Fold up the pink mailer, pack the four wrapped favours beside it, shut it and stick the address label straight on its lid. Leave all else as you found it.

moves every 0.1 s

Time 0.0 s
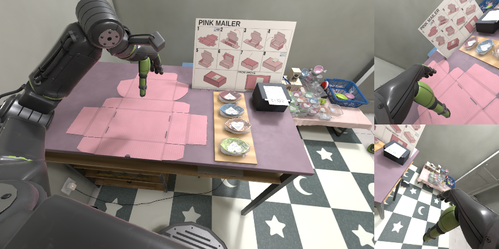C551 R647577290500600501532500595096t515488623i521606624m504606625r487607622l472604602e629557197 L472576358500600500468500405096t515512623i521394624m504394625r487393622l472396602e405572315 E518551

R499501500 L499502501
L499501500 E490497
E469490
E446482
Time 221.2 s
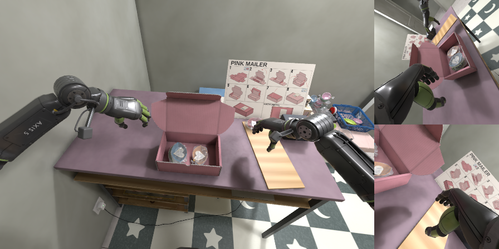C545 R578626355500600507470493595076t515501624i521592626m504592625r487593622l473594607e618595262 L454603352492594533403499477049t515486624i521421626m504421625r487420622l472418609e387577283 E503546

R521514554500495501500
R520514555500494500500
R519513551500494500500
R517513546500494500500
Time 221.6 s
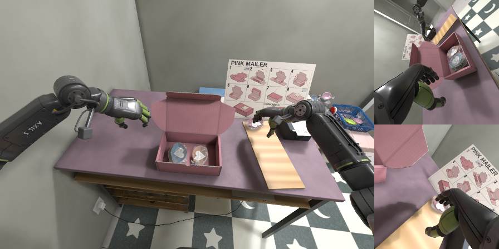C545 R587632379497600506462493592076t515501624i521592626m504592625r487593622l473594607e608593279 L454603352492594533403499477049t515486624i521421626m504421625r487420622l472418609e387577283 E503546

R513510536500495500500
R507505519
hold
R502502502
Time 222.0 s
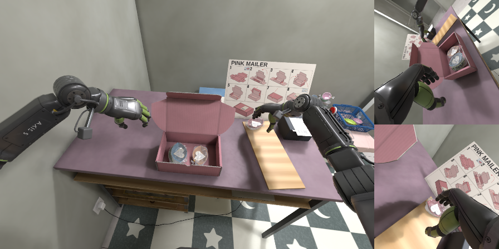C545 R590633385497600506459493591076t515501624i521592626m504592625r487593622l473594607e601589288 L454603352492594533403499477049t515486624i521421626m504421625r487420622l472418609e387577283 E503546

hold
hold
hold
hold
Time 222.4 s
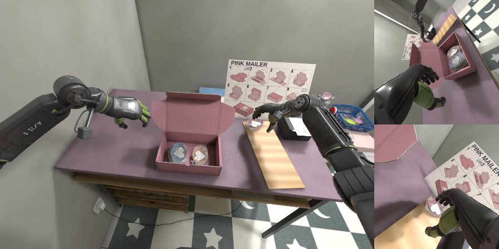C545 R590633385497600506459493591076t515501624i521592626m504592625r487593622l473594607e601589288 L454603352492594533403499477049t515486624i521421626m504421625r487420622l472418609e387577283 E503546

R501503503
hold
R502503503
hold
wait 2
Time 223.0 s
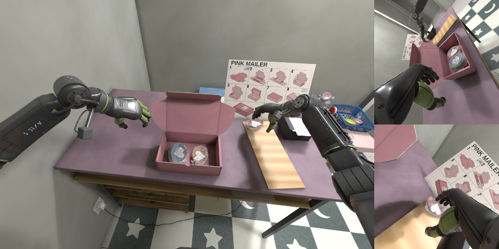C545 R590633385497600506459493591076t515501624i521592626m504592625r487593622l473594607e600589288 L454603352492594533403499477049t515486624i521421626m504421625r487420622l472418609e387577283 E503546

B507496505
B518489513
B526484519
B525484516
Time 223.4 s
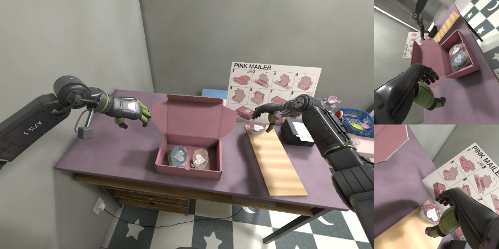C545 R589634385497600506459493591076t515501624i521592626m504592625r487593622l473594607e599590288 L454603352492594533403499477049t515486624i521421626m504421625r487420622l472418609e385578282 E503546

B514491509
hold
hold
hold
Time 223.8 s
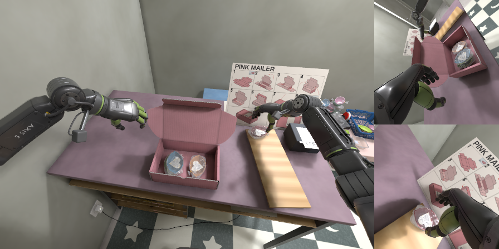C546 R587634382497600506459493591076t515501624i521592626m504592625r487593622l473594607e599590282 L451603348492594533403499477049t515486624i521421626m504421625r487420622l472418609e381576276 E503546

R500501499
hold
hold
hold
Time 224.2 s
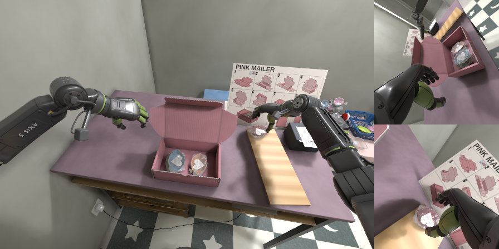C546 R587634384497600506459494591076t515501624i521592626m504592625r487593622l473594607e598590285 L452603350492594533403499477049t515486624i521421626m504421625r487420622l472418609e383577278 E503546

R499498497
hold
R499500498t500497500i500503500m500503500r500503500l500503499
R501509498500504500500t500496500i500504500m500504500r500504500
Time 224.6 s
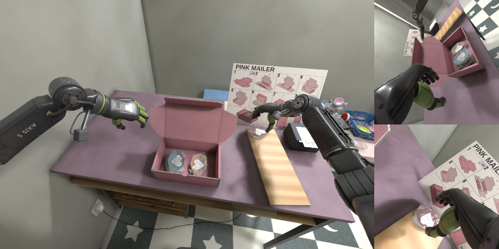C546 R587634384497600506459493591078t515501624i521593626m504593625r487593622l473594607e599590285 L452603350492594533403499477049t515486624i521421626m504421625r487420622l472418609e383577279 E503546

R501518497501509500500l500503499
R501525497501508500500
R500527498
R500525498
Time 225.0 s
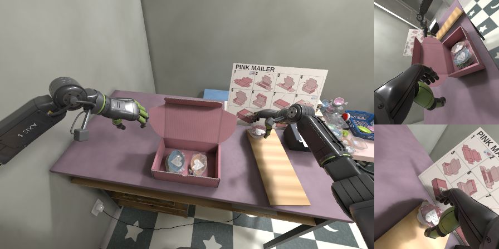C546 R588643383498600507468493594084t515497624i521596626m504596625r487597622l473597606e598594282 L452603350492594533403499477049t515486624i521421626m504421625r487420622l472418609e383577278 E503546

R499520499
R500511499
hold
hold
hold
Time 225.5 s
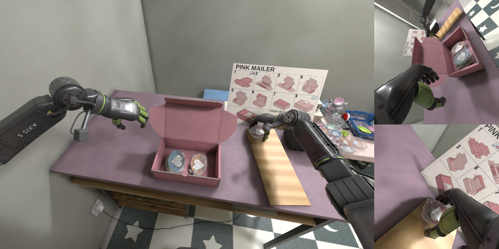C546 R588648383498600507468493594084t515497624i521596626m504596625r487597622l473597606e596596283 L452603350492594533403499477049t515486624i521421626m504421625r487420622l472418609e383577278 E503546

hold
R500502500499500499500t500511500i500491500m500490500r500491500l500494503
R500503501498500499500t500514500i500489500m500488500r500489500l500491503
R500504502498500499500t500514501i500489500m500488500r500489500l500491503
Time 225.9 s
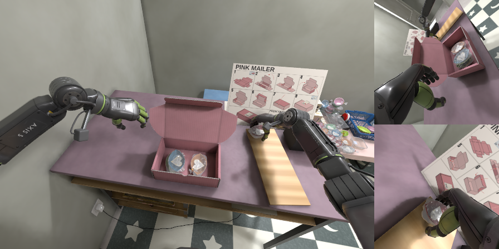C546 R588649383499600504468495595069t515503624i521587626m504586625r487587622l473590609e595595284 L452603350492594533403499477049t515486624i521421626m504421625r487420622l472418609e383577279 E503546

R500504502t500514500i500489500m500488500r500489500l500486501
R500504502499499500500t500514500i500489500m500489500r500489500l500488500
Ri500495500m500495500r500495500l500495500
R499503500t499503500i500500499m500500499l500498500
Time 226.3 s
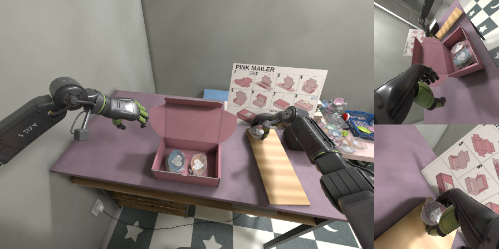C546 R588649384499600502467498594059t516505624i521579626m504578626r487578622l473579609e594593287 L452603350492594533403499477049t515486624i521421626m504421625r487420622l472418609e383577279 E503546

Rt499508500i500499499m500500499r501499500
R500502499t500513500i500496499m500498499
R500496497t500515500i500495500
R499487496t500515500i500495500m500496500l500498500
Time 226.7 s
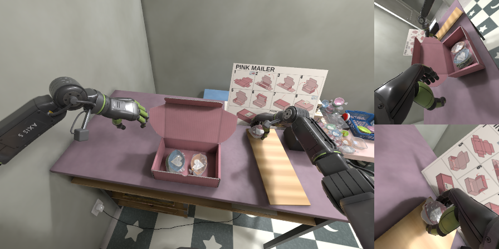C546 R588647383499600502467497594058t516507624i521580625m504580625r488579622l473577609e594594286 L452603350492594533403499477049t515486624i521421626m504421625r487420622l472418609e383577278 E503546

R499479495i500493500m500495500r500498499
R499474492
R498469485
R497465477
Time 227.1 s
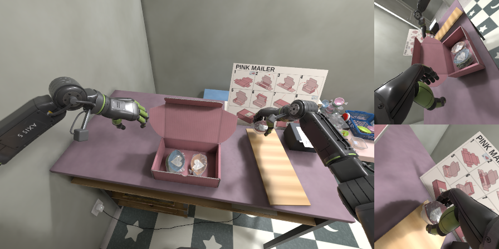C546 R587635379499600503467497594057t516507624i521579625m504579626r487579622l473575609e601593281 L452603350492594533403499477049t515486624i521421626m504421625r487420622l472418609e383577278 E503546

R496465471
R496470469
R497482480
R499494492
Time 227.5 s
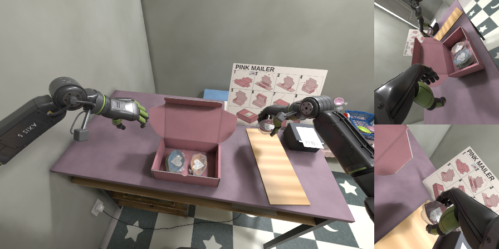C546 R585624369500600503467497594057t516507624i521579625m504579626r487579622l473575609e609592273 L452603350492594533403499477049t515486624i521421626m504421625r487420622l472418609e383577279 E503546

hold
L500501500
hold
hold
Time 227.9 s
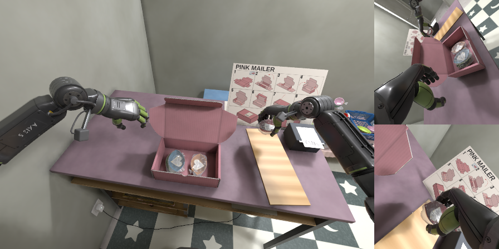C546 R586625369499600503467497594057t516507624i521579625m504579626r487579622l473575609e610592272 L452603350492594533403499477049t515486624i521421626m504421625r487420622l472418609e383577278 E503546

hold
R500499497
R499498496
hold
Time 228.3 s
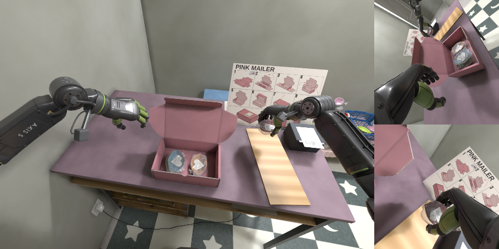C546 R585624368499600503467497594057t516507624i521579625m504579626r487579622l473575609e610591272 L452603350492594533403499477049t515486624i521421626m504421625r487420622l472418609e383577279 E503546

hold
hold
B498502498
B490508492
B480517484
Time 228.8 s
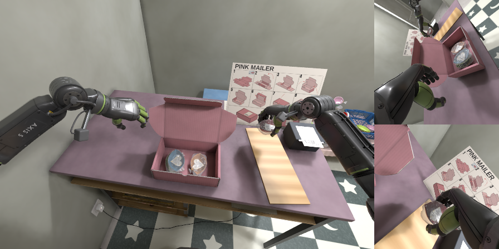C546 R585625368499600503467497594057t516507624i521579625m504579626r487579622l473575609e609591270 L452603350491594533403499477049t515486624i521421626m504421625r487420622l472418609e382577277 E503546

R498498496501501500500 B476521480
B480518483
hold
hold
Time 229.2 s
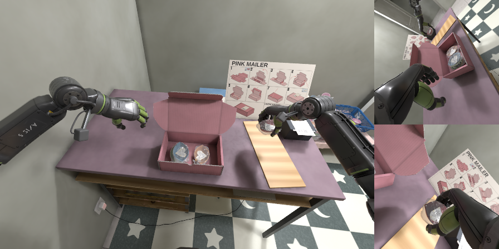C545 R587621370500600505467496594057t516507624i521579625m504579626r487579622l473575609e615592277 L453602352493594534403501477049t515486624i521421626m504421625r487420622l472418609e388577284 E503546

hold
hold
hold
R497497497
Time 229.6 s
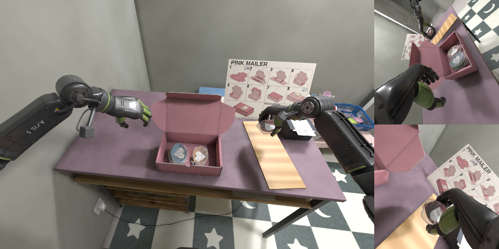C546 R587625370499600503468497595057t516507624i521579625m504579626r487579622l473575609e610591274 L454603352491594533403499477049t515486624i521421626m504421625r487420622l472418609e386577282 E503546

hold
hold
hold
hold
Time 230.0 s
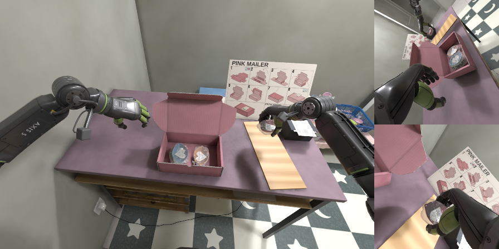C545 R587623370499600504468496595057t516507624i521579625m504579626r487579622l473575609e612592274 L454602351492594533403500477049t515486624i521421626m504421625r487420622l472418609e386577282 E503546

R493503478500502501500 L502502503
R483502454501504501500
R478501445502503501500
R475500450501500501500
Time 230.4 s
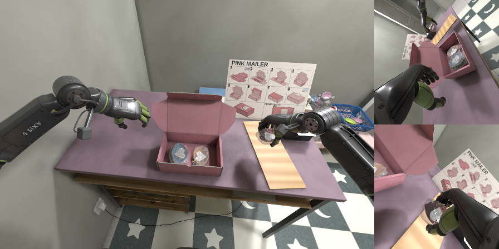C546 R582623357499600505471495596057t516507624i521579625m503579626r487579622l473575609e619593261 L454603352492594533403499477049t515486624i521421626m504421625r487420622l472418609e386577282 E503546

R469501462500493501500
R464502476500486501500m501495498r500499500
R458502489499479500500
R454502498498474500500
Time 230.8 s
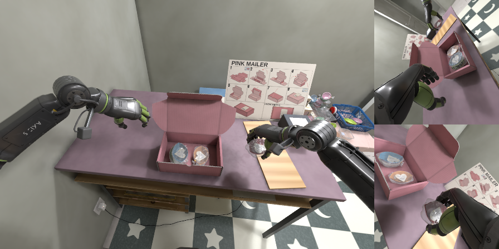C545 R568623343498600506458493591057t516507624i521579625m504579625r487579622l473575609e620594258 L453603352492594533403499477049t515486624i521421626m504421625r487420622l472418609e386577283 E503546

R452501501499472500500
R452501502499472500500 L502501501
R453502502499472500500
R454504504499472500500
